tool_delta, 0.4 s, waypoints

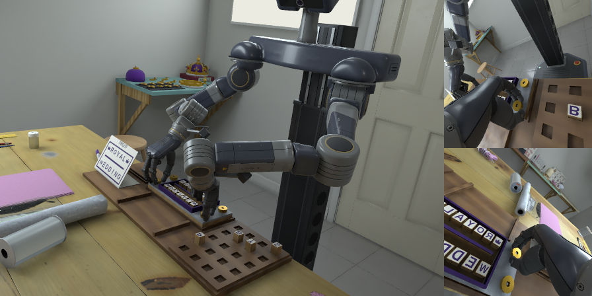R -148 478 1075, -5 100 -4, -77 -7 -64, 20, tips 18 32 124, 25 63 126, 7 71 127, -10 43 56, -22 42 51. L 13 480 882, 1 100 7, -15 7 -99, 20, tips 13 -30 122, 23 -61 124, 7 -70 126, -10 -43 56, -22 -42 51. Base. Camera 530, 3 32 95, 99 -10 0

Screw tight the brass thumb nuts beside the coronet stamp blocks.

R498500501500499500509t498494500i499506499m499498499r500499506l501497506 L500502500500500499485t500500500i500501499m500508497r500500500l501501501 B500500500
